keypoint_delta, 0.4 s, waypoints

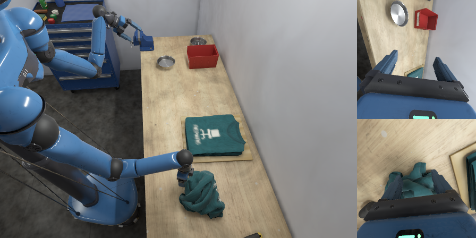R 56 1028 365, 3 100 -2, 28 1 96, 76. L -257 713 1161, 71 67 21, 69 -72 -3, 94. Base. Camera 1991, 2 81 58, 100 -3 0

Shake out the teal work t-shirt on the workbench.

R506516505484501513500499498 L500500500
